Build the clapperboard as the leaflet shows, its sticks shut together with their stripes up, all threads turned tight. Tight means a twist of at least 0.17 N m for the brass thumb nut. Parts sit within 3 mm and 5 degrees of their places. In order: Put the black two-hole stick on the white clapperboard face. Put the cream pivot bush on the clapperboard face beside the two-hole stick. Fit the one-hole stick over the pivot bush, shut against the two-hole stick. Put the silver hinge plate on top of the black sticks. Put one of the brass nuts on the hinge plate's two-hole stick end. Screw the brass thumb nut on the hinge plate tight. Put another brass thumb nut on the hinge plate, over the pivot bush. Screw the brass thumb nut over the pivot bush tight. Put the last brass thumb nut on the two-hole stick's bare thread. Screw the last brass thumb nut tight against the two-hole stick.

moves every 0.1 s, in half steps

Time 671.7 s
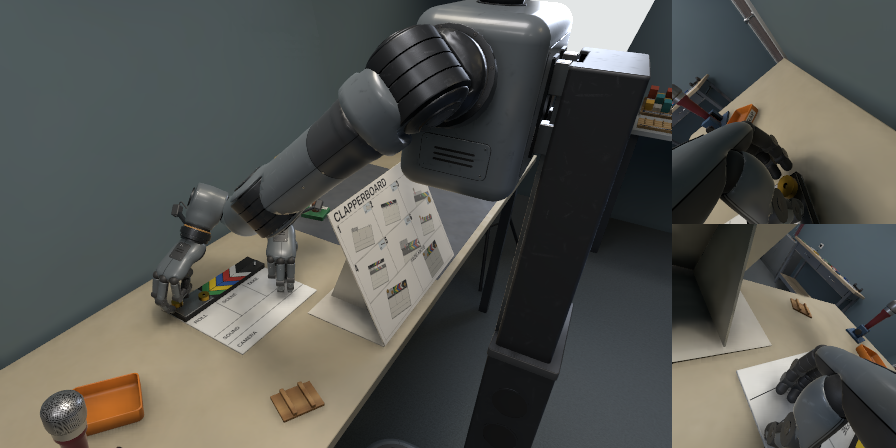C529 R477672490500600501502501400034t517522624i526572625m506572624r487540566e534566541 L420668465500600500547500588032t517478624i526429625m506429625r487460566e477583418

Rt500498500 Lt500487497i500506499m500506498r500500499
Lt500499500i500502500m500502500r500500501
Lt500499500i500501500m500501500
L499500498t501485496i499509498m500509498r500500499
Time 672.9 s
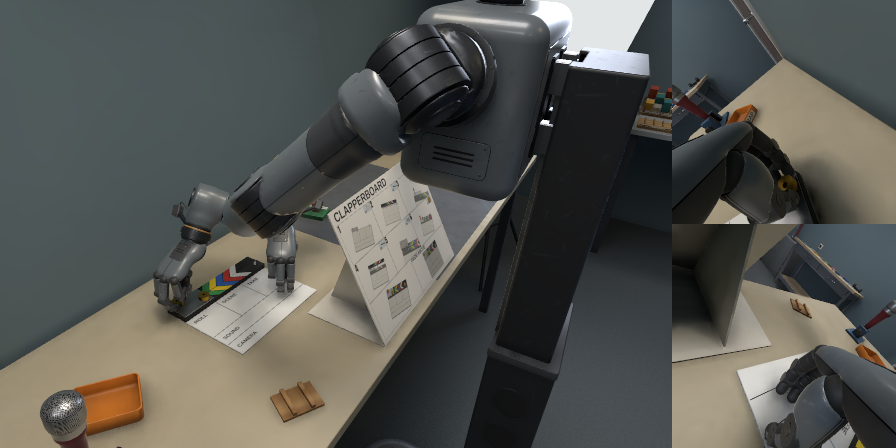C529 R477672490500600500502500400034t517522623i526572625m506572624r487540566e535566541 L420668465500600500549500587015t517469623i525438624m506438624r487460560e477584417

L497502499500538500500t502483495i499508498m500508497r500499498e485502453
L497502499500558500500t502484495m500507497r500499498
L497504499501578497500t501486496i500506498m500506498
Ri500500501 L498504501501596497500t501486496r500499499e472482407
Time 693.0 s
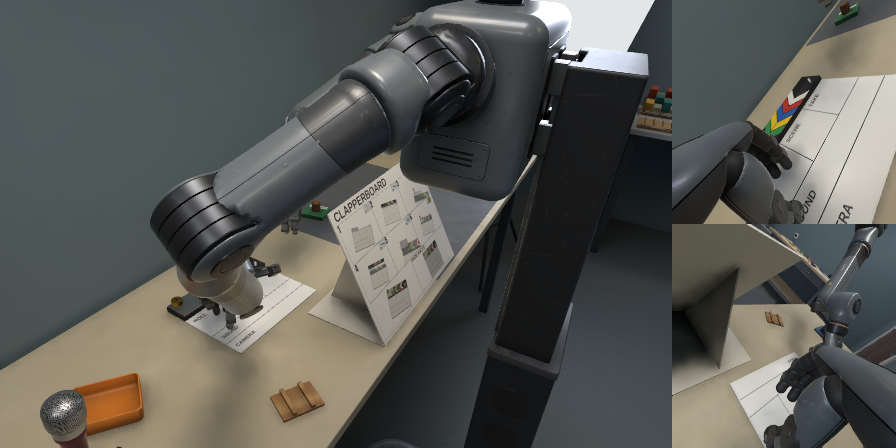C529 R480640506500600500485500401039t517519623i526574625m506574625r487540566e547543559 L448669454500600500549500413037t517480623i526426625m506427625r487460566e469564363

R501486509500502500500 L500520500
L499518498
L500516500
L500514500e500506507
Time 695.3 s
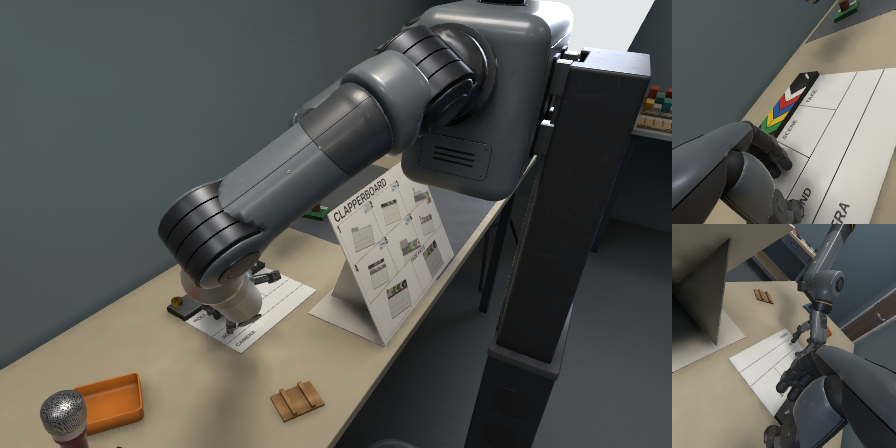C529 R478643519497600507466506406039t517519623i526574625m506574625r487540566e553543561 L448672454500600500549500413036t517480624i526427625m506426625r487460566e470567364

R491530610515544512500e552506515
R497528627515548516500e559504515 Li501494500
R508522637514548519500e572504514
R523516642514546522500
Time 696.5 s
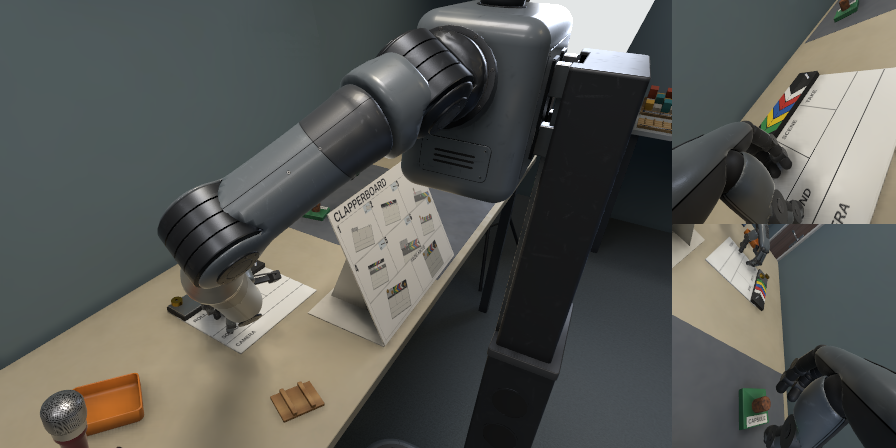C529 R514643582475594524415490448039t517519623i526574625m506574625r487540566e598536563 L448672454500600500549500413037t517480623i526426625m506426625r487460566e469567364

R617494490483492487500e545462486 Le507508503
R619496482479490482500e536464487
R613498476479490478500e528464487
R604500477481492477500e521470489
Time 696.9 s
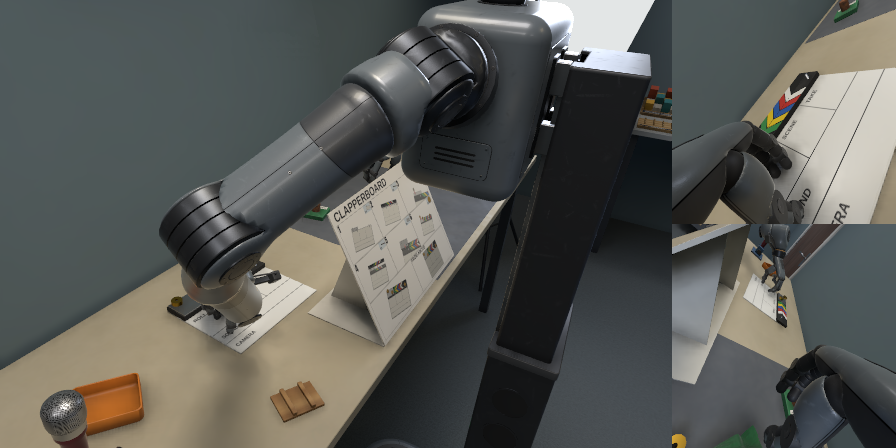C529 R540642577487599509418494443039t517519623i526574625m506574625r487540566e607528560 L448672454500600500549501413037t517480623i526426625m506426625r487460566e470568364

R589498480483494477500e521478489
R570496484487494480500e514480491
R549498488490496485500
R525498494
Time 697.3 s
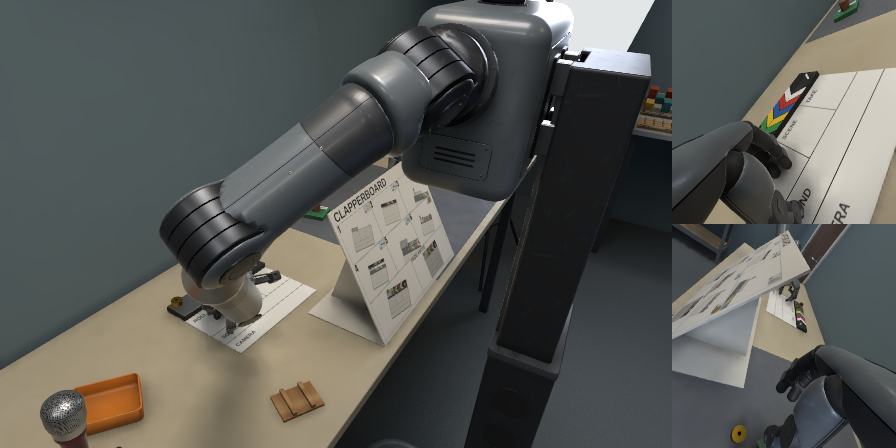C529 R554642574499600501419500441039t517519623i526574625m506574625r487540566e610523558 L448672454500600500549501413037t517480623i526426625m506426625r487460566e470568364

R506500498498500497500
R498502501
hold
Li500496501
R496502500
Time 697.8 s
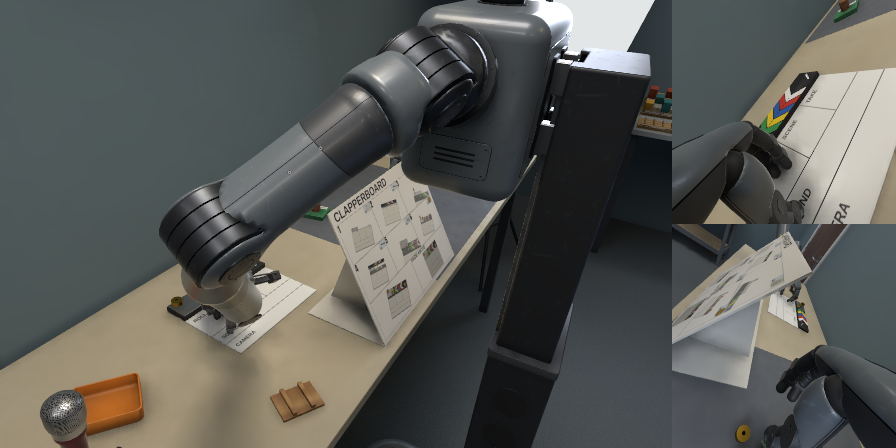C529 R555642574500600500419500441039t517519623i526574625m506574625r487540566e610523558 L448672454500600500549501413037t517480623i526426625m506426625r487460566e470568364

R496510500
R497520502
R499536503
R498550501
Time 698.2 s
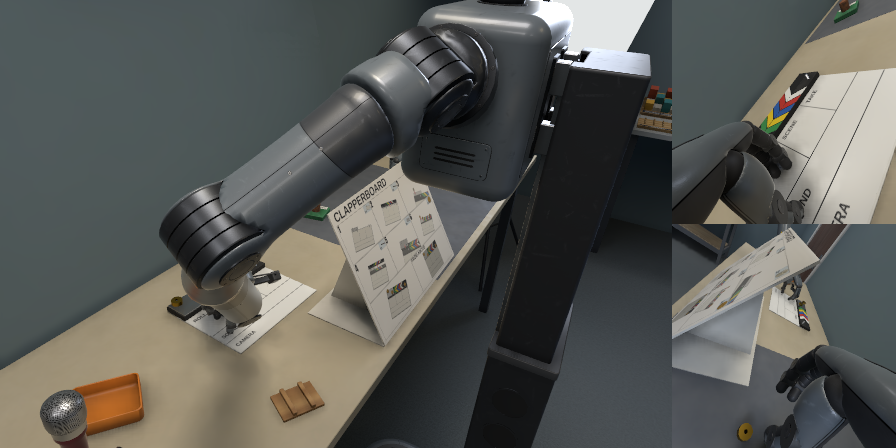C529 R555646574500600500419500441039t517519623i526574625m506574625r487540566e609526559 L448672454500600501549501413037t517480623i526426625m506426625r487460566e470568364

R498560501 Lt500500501
R498564504
R497562502
R498552501
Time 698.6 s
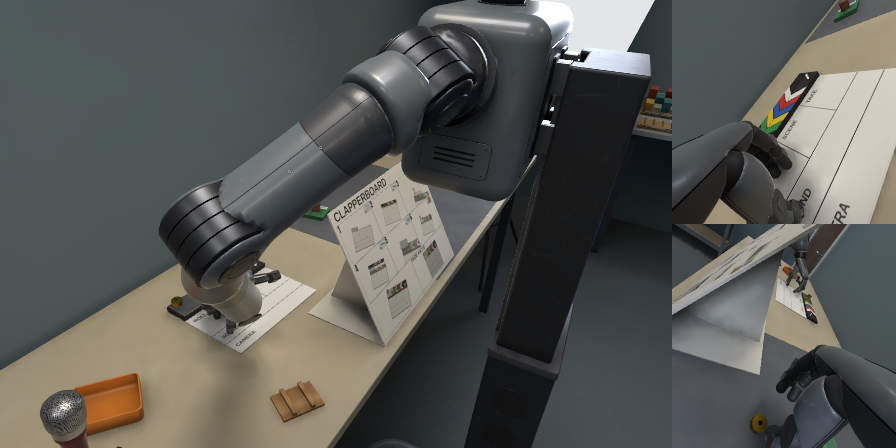C529 R555659574500600500419500441039t517519623i526574625m506574625r487540566e607538560 L448672454500600500549500413037t517480624i526426625m506426625r487460566e470567364

R498536501
R498524501
hold
Lt500501500
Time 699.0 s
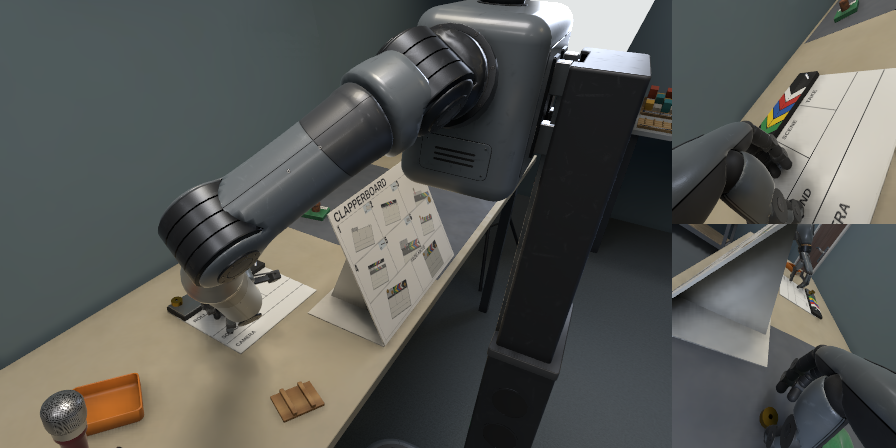C529 R555665574500600500419500441039t517519623i526574625m506574625r487540566e606543560 L448672454500600500549500413037t517480624i526426625m506426625r487460566e470567364

R496500500
Lm500499500
hold
Lt500501500
R497502502
R497506502
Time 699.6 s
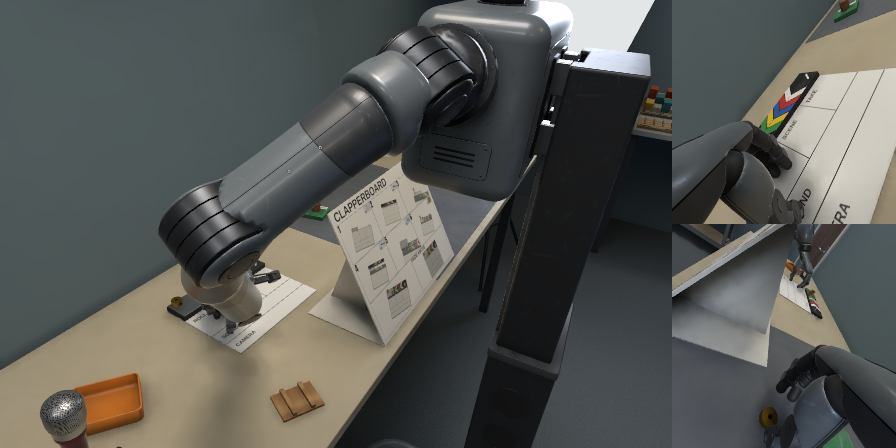C529 R555665574500600500419500441039t517519623i526574625m506574625r487540566e605543560 L448672454500600500549500413038t517480624i526426625m506426625r487460566e470567364

R497514499
R497520499 Lm500501500
R497522499
R497520502 Lt500501499
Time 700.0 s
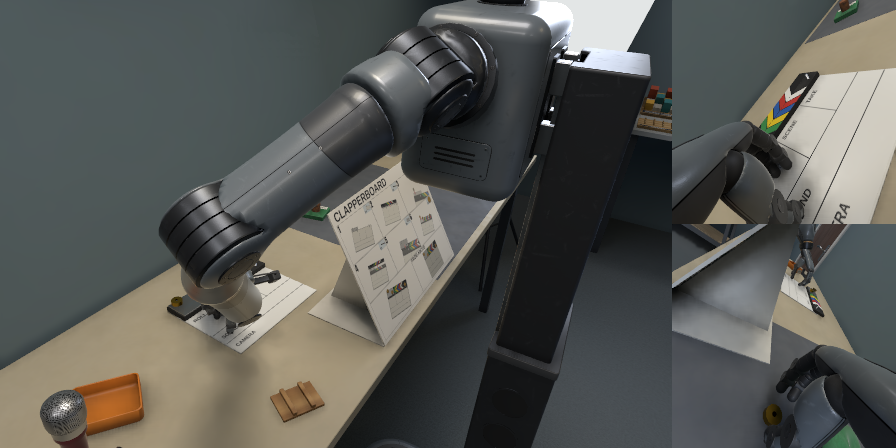C529 R555668574500600500419500441039t517519623i526574625m506574625r487540566e605546560 L448672454500600501549501413038t517480624i526427625m506426625r487460566e470567364

R497518502
R498516501
R499514498
R498512501 Lt500499500
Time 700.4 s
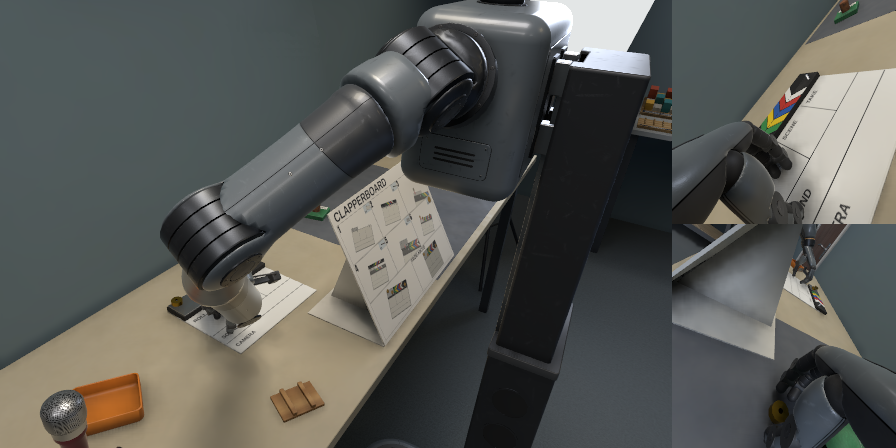C529 R555672574500600500419500441039t517519623i526574625m506574625r487540566e604549560 L448672454500600501549501413038t517481623i526427625m506427625r487460566e470568364

R497508502 Lt500499501
R498506501 Lm500499500
Lt500499501
Lt500499501
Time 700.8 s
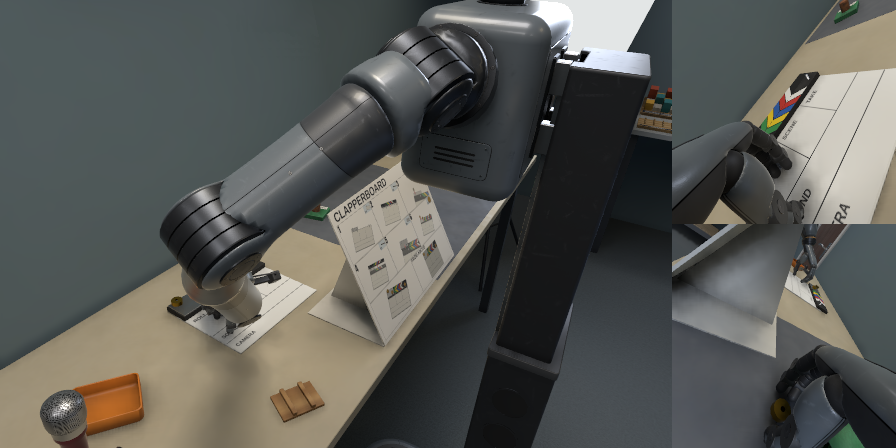C529 R555673574500600500419500441039t517519623i526574625m506574625r487540566e603550559 L448672454500600501549501413038t517480624i526427625m506426625r487460566e470568364

R497502499499500498500 Li500495500
Lm500501500
hold
Ri500499500m500499500
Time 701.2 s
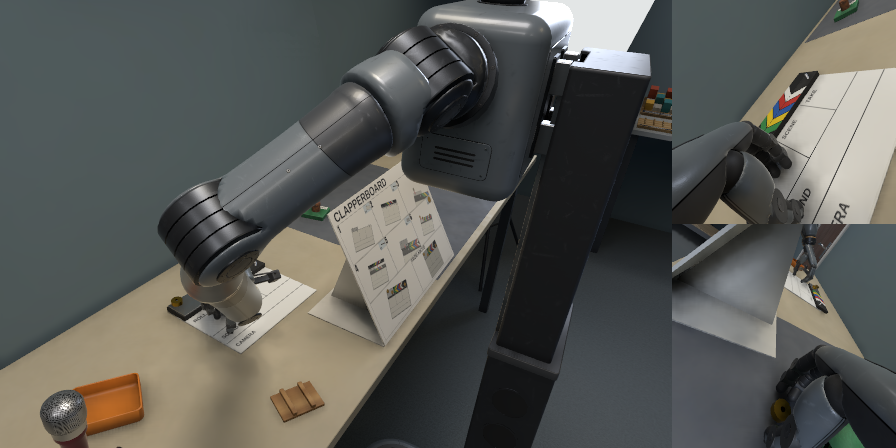C529 R555673574500600500419500441039t517519623i526574625m506574625r487540566e603550560 L448672454500600500549500413038t517480624i526425624m506426625r487460566e469567364

R498502501t500504500i499494500m500495500
hold
R498502501t500504500i499494500m500495500 Li500497501
Rt500504500i499493499m500495500 Lt500500499
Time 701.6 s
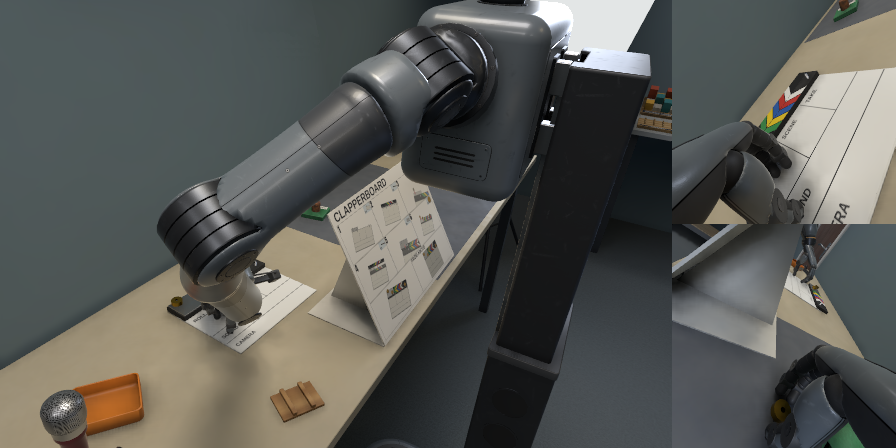C529 R555673574500600499419500441031t517522623i526571625m506570625r487540566e603551560 L448672454500600500549500413038t517480624i526425624m506426625r487460566e469567365

Rt500504500i499493499m500495500
Ri499493499m500495500
Rt500504500i500495500m500495500 Li500497500
Rt500504500i500496500m500495500
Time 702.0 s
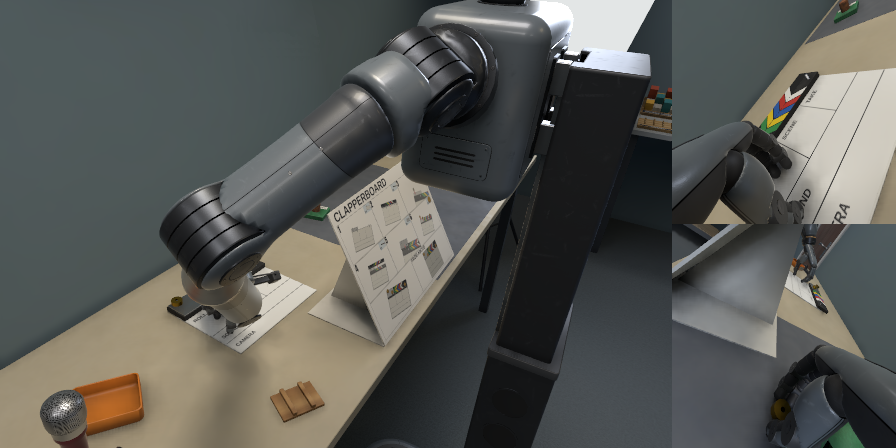C529 R555673574500600500419500441022t517525624i525563624m506564625r487540566e603550560 L448672454500600501549501413038t517481623i526426625m506427624r487460566e470568364

Rt500505500i500496500m500495500
Rt500506500i500495500m500494500 Li500499500m500501500
Rt500501499i500497500m500500499 Lt501495500i500502500m500503500r500500499
Rt501508498i500498499m500497498 Lt501490499i500505500m500505499r500500497
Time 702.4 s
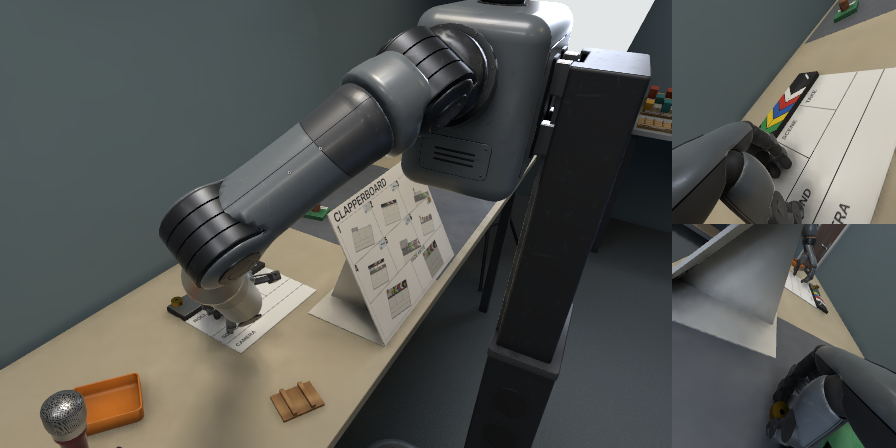C529 R555673574500600500419500441018t517526624i525560625m506561625r487540566e603550560 L448672454500600500549501413038t517481623i526426624m506427624r487460566e470568364

Rt501514496i500496498m500495497r500500497 Lt501487498i500506499m500506498
Rt502519495i500494497m500492497 Lm500505499r500500497
R497500499r500500497 Lt501494499i500505500m500501500r500500497
R496496498t501517496r500500497 Lt500501501i500503501m500498501r500500497
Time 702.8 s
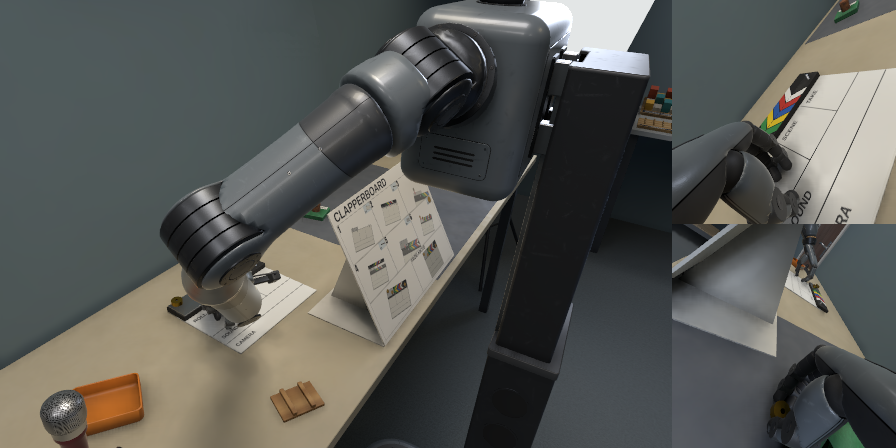C529 R555673574501600500419500441016t517528623i525560624m506561625r487540564e603550560 L448672455500600501549501413022t518469621i526428624m506432623r487460563e470568364

R497490499t501516496r500500497 Lt500505502i500501501m500497501r500500497
R497482499t501515496i499493498 Lt499510502i500497501m500495501r500500505
R497476499r500500497 Lt499511502m500496501
R496472500 Lt499513502i500496501
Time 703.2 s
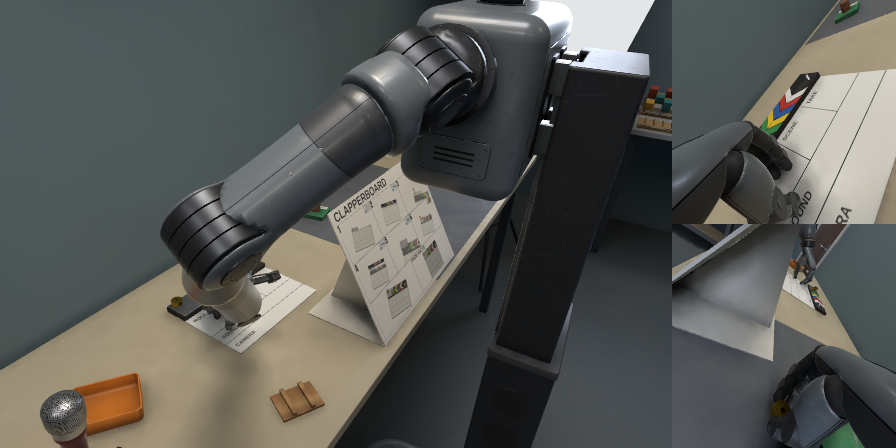C529 R555670574500600500419500441016t517528623i525560624m506561625r487540560e604547560 L448672455500600501549501413027t518472623i526428624m506428624r487460565e470568364

R489468502500498500500 Lt499513501
R478464502500492500500r500501498 Lt499515501
R460456499500486500500 Lt499514501i500495501m500498501
R439448501500480500500 Lt499512500m500499500
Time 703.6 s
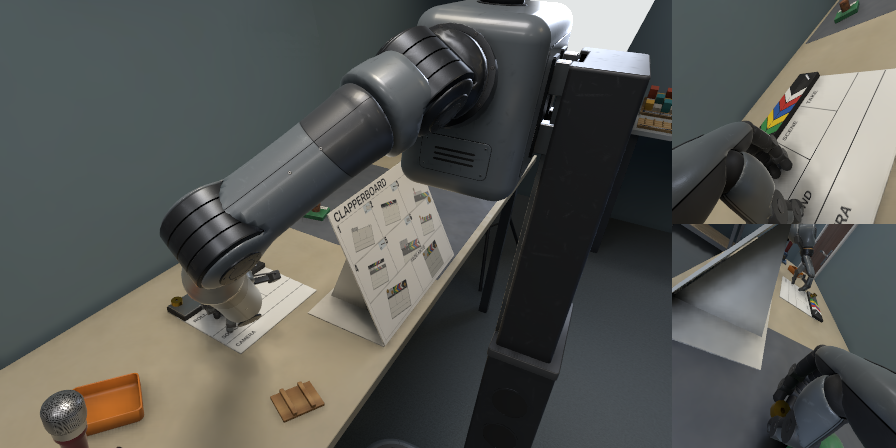C529 R550662574500600500423500437016t517528623i525560624m506561625r487541558e604542561 L448672455500600501549501413036t517480623i526428625m506427625r487460566e470568364

R425446497497478499500r500501499 Lt499509500m500499500
R419448494497476499500 Lm500499500
R413460482500478500500 Li500495500m500499500
R412476468500480500500 Lt500500501
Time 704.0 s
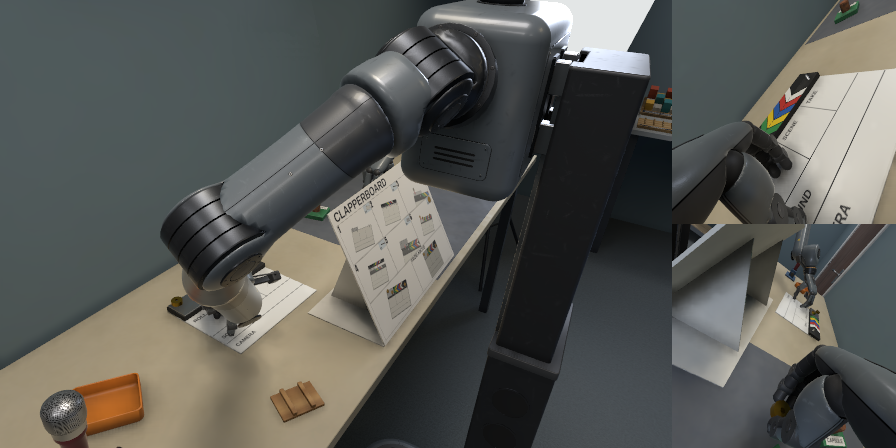C529 R533651573500600500434500425016t517528623i525560624m506561625r487542557e596539564 L448672454500600501549501413045t516487623i526427625m506426624r487460566e470568364

R408490451500484500500 Lt500498501
R410500443499488498500 Lt500497501
R408506437499488498500 Lt500496501
R407506438500490500500 Lt500495501
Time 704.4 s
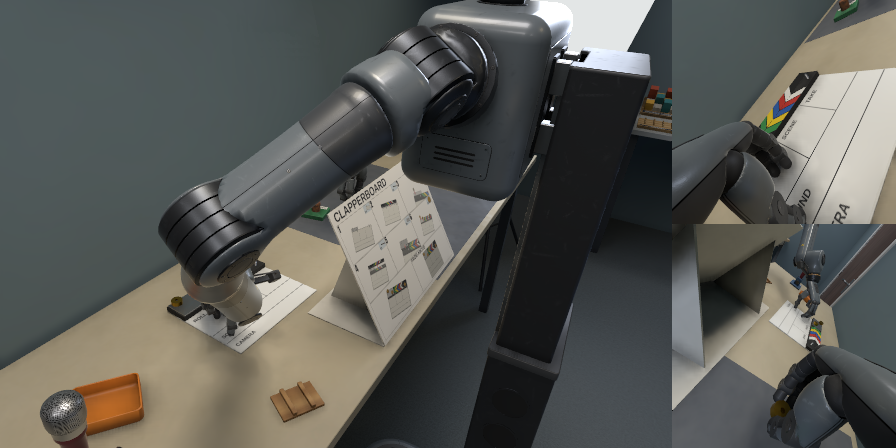C529 R514650561501600500443500418016t517528623i525560624m506561625r487542557e585543565 L448672454500600500549500413044t516486624i526425624m506425624r487460566e470567364

R408506437500490500500 Lt500494500i500497501m500501500
R408506437500490500500e429522495 Lt501494500i500498501
R408506437498488501500e424520491 Lt501493499m500502500
R407508438500488500500 Lt501492499
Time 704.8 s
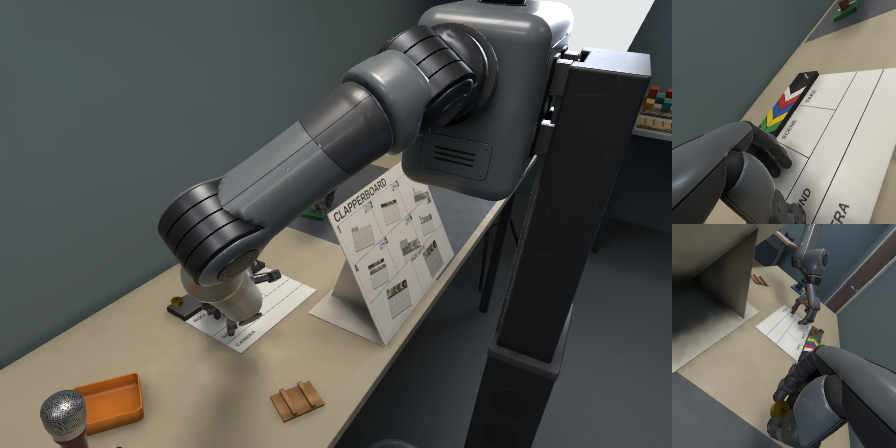C529 R495651547501600499450500414016t517528623i525560624m506561625r487542557e570548564 L448672454500600500549500413043t516485625i526425625m506426624r487460566e469567364

R410510436500490500500 Lt501491498i500499500
R412510435501490502500
R419514431501490502500 Lt501490498i500501500
R425518426500490500500 Lt501491499
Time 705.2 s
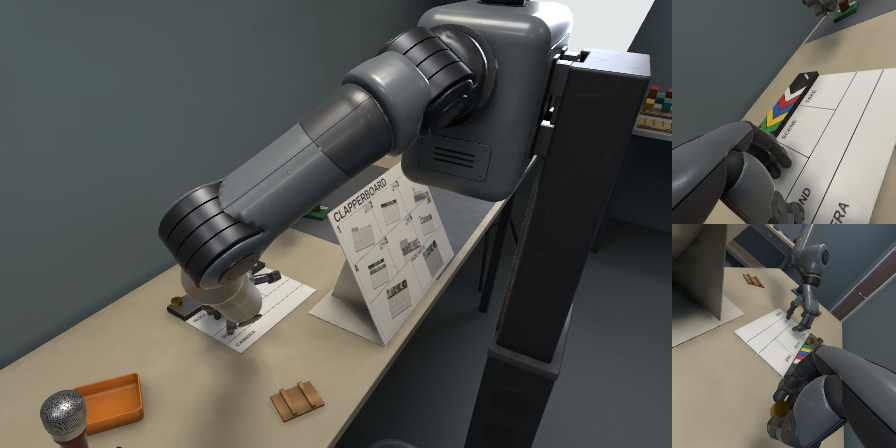C529 R477653533500600500457500410016t517528623i525560624m506561625r487542557e553554558 L448672454500600501549500413039t517481623i526425624m506427624r487460566e470568364

R432522422500490500500 Li500501501
R437524422500490500500
R440524424500490500500 Li500500501
R445522431500490500500 Lt500499500
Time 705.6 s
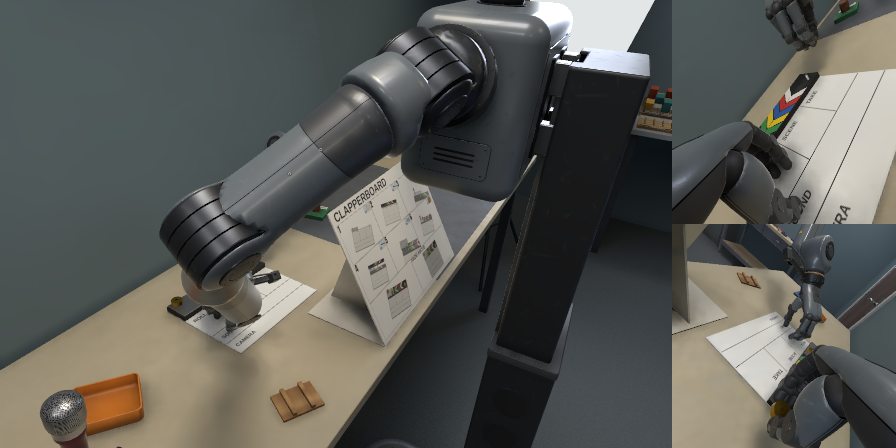C529 R463658516501600500464500407016t517528623i525560624m506561625r487542557e538561548 L448672454500600501549501413032t517475623i526427625m506427624r487460566e470568364

R456522445
R470520464499496503500 Lt500501500
R485518484 Lt500502500
R494516494 Lt500503501
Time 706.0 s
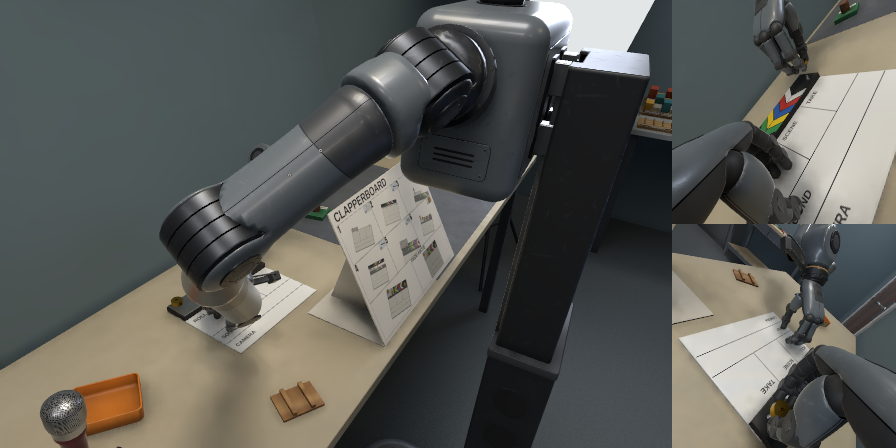C529 R456662507500600499467499405016t517528623i525560624m506561625r487542557e532566539 L448672454500600502549501413032t517476623i526427625m506427624r487460566e470568364

R497512499 Lt500504501
R498508501 Lt500504501i500498500
Lt500505501
R498502501502500499500 Lt500506501
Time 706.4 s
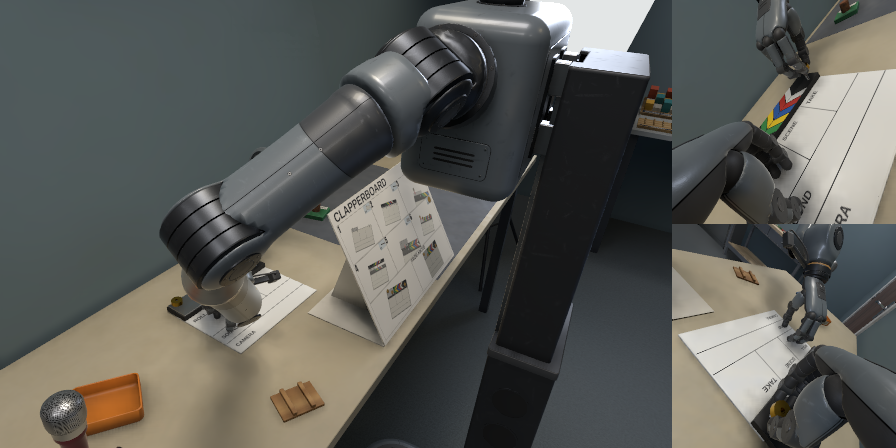C529 R456664507500600499467499405016t517528623i525560624m506561625r487542557e532567538 L448672455500600501549501413033t517476623i526427625m506427624r487460566e470568364

hold
Lt500507501
Lt499508501i500497500
Lt499509501m500499500
Li500497501
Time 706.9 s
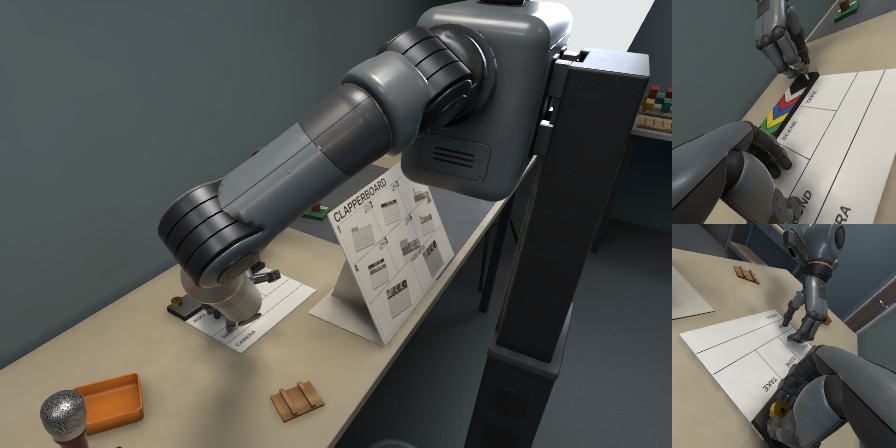C529 R456664507500600500467500405016t517528623i525560624m506561625r487542557e531567538 L448672455500600500549500413033t517476623i526427624m506427624r487460566e470568364

R497502499 Lt499510501
R496502498 Lt499511501
R497504495 Lt499511501
R497504495 Li500496501
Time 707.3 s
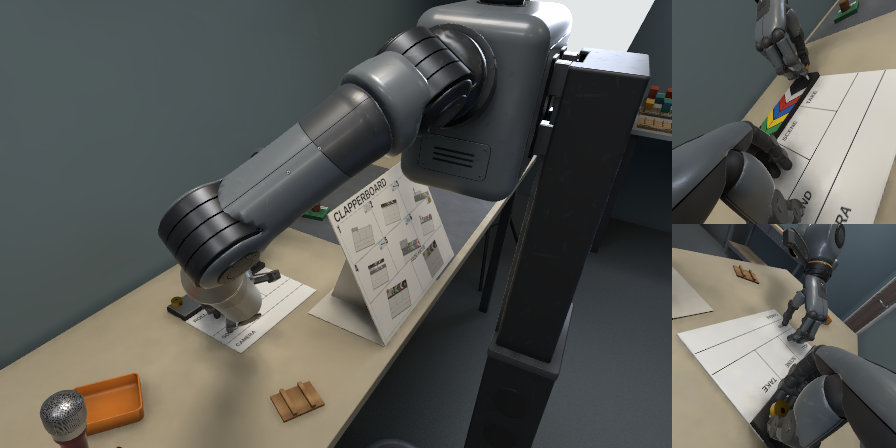C529 R456665506500600500467500405016t517528623i525560624m506561625r487542557e531567537 L448672455500600501549501413036t517479623i526427625m506426624r487460566e470568364

R497504495 Lt499510501
R496504498
Li500495500
R497502499
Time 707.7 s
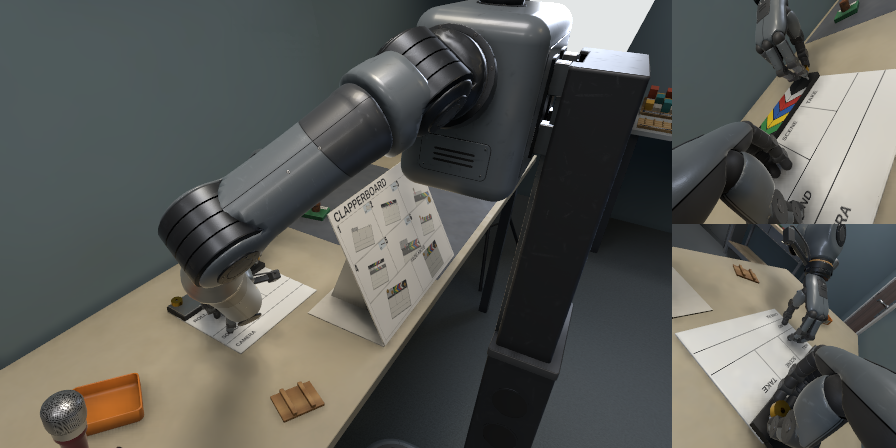C529 R456665506500600500467500405016t517528623i525560624m506561625r487542557e531568536 L448672455500600500549500413038t517481624i526427625m506426624r487460566e470567364

hold
hold
R499502498
R499504498 Li500496501
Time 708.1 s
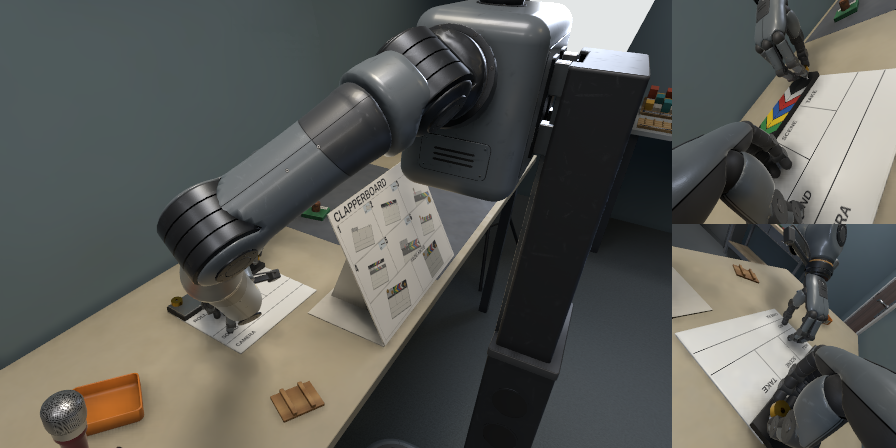C529 R456665506500600500467500405016t517528623i525560624m506561625r487542557e531568536 L448672455500600500549500413038t517481624i526426624m506426624r487460566e469567365

Rt500515496m500491496r500501500
R498504501
R498506501
R497508499
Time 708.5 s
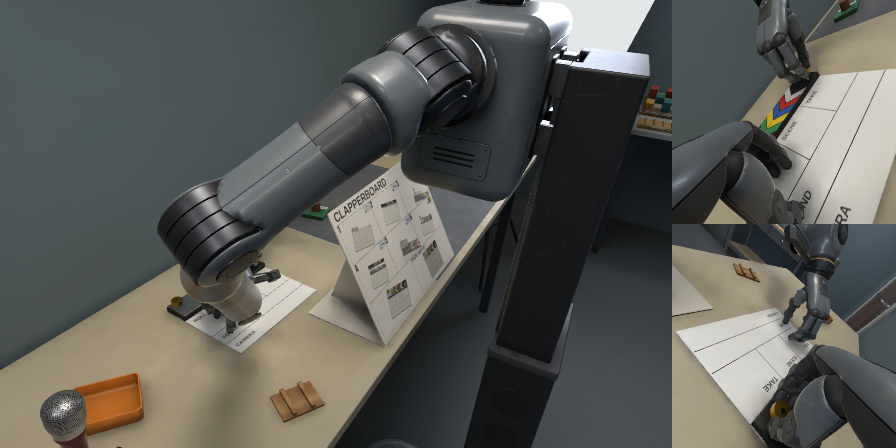C529 R456666506500600500467500405016t516528623i525560624m506561625r486543557e531569535 L448672455500600500549500413038t517481624i526427625m506426624r487460566e469567364

R497506499 Lt500507500
R497506499
R498506501
R499506498
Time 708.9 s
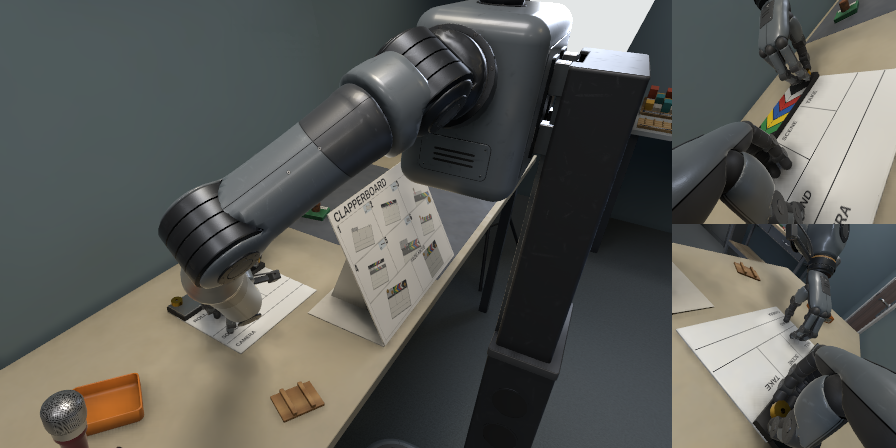C529 R456668506500600500467500405016t516528623i525560624m506561625r486543557e530570534 L448672455500600501549501413039t517482623i526427625m506426624r487460566e470568364

R497506499
Lt500505501
R497504499
hold
Lt500505501
hold
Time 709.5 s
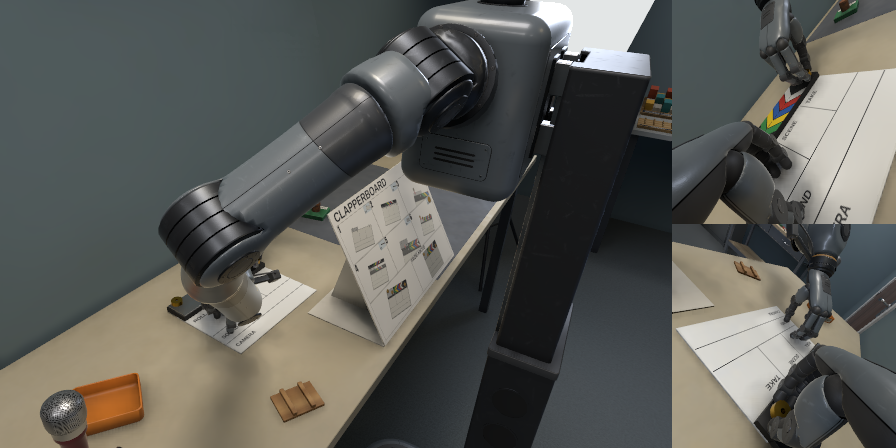C529 R456668506500600500467500405016t516528624i525559624m506560624r486543557e530570534 L448672454500600500549500413038t517481624i526426625m506426624r487460566e470567364

Lt500505501
hold
Lt500504500
R497504499500510500500t502516496m500492497
R497502499500522500500
R497502499500534500500
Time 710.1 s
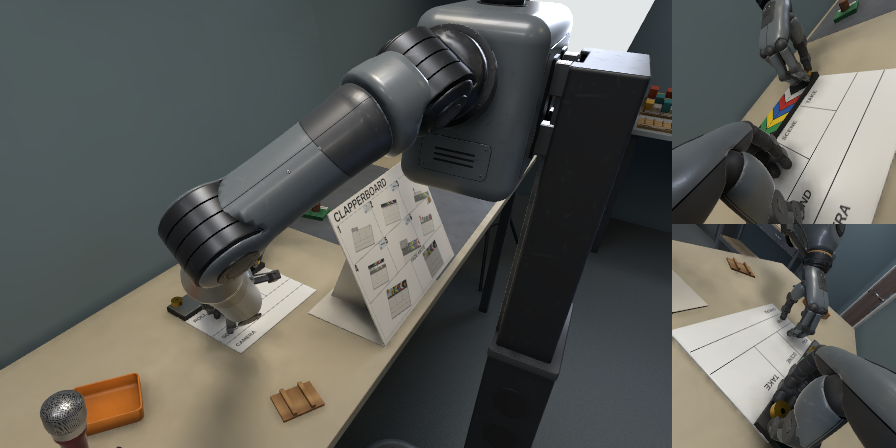C529 R456668506500600500460500408016t516528624i525559624m506561625r486543557e532570536 L448672454500600501549500413038t517481624i526426625m506426624r487460566e470567364

R497504499500546500500
R497504499500560500500
R497504499500568500500
R497502499500558500500 Lt499503501
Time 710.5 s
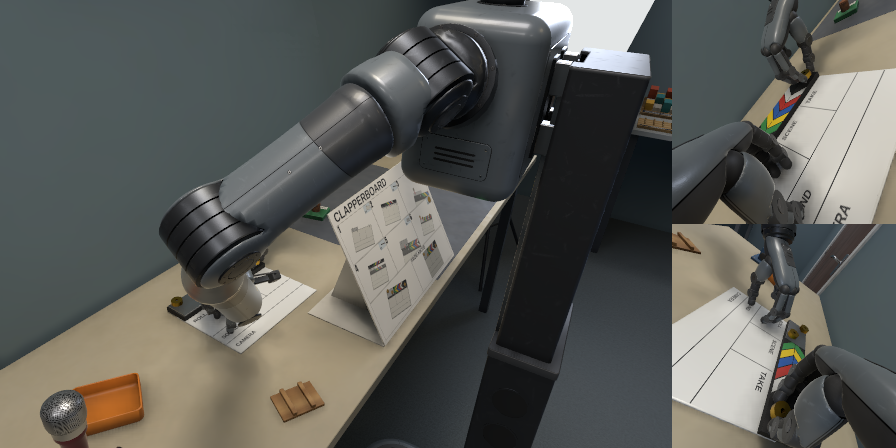C529 R455668506500600500426500432016t516528624i525559624m506560625r486543557e537566543 L448672454500600501549501413038t517481624i526426625m506426624r487460566e470568364

R497502499499542498500
R497504499499522498500 Li500497501
R497504499500508500500t504516496
Lt500503500
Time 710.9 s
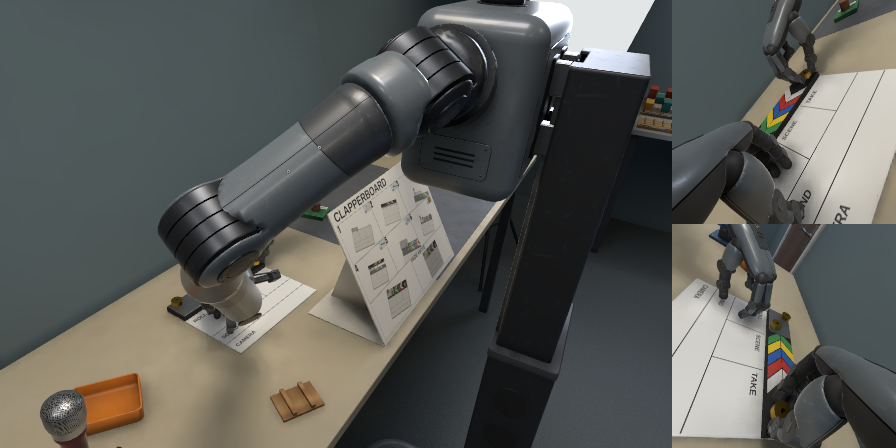C529 R455668506500600500414500449016t516528624i525559624m506561625r486543557e537563545 L448672454500600500549500413038t517481624i526426625m506426624r487460566e470567364

hold
R497504499500502500500
R497502499500514500500 Li500497500
R496502498501530497500
